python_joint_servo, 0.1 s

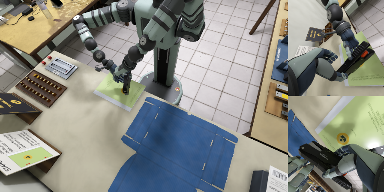R joints 79 57 96 122 42 -15 65, 408 -33 909, -2 100 -1, 5 -1 -100, 61, tips 13 -1 106, 17 72 106, 3 74 105, -10 75 103. L joints 155 -3 23 114 -15 -16 -37, 439 -11 973, -1 7 -100, -45 89 7, 55, tips 13 -6 105, 18 -73 105, 3 -74 105, -10 -73 102. Torso joints 660. Base. Camera 773 344 1606, -39 -28 -87, -49 87 -6
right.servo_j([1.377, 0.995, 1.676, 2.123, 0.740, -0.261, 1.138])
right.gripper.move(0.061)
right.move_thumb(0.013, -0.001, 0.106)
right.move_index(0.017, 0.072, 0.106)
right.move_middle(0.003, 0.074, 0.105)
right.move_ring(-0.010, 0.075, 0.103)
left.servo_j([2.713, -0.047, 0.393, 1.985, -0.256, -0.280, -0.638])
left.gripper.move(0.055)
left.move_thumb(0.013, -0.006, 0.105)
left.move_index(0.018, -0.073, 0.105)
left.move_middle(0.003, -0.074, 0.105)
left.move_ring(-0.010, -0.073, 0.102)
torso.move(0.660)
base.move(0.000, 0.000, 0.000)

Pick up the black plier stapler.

right.servo_j([1.377, 0.995, 1.676, 2.123, 0.739, -0.262, 1.138])
right.gripper.move(0.046)
right.move_thumb(0.013, 0.016, 0.107)
right.move_index(0.017, 0.059, 0.105)
right.move_middle(0.003, 0.068, 0.105)
right.move_ring(-0.010, 0.071, 0.103)
left.servo_j([2.693, -0.052, 0.387, 1.992, -0.257, -0.256, -0.650])
left.move_middle(0.003, -0.073, 0.105)
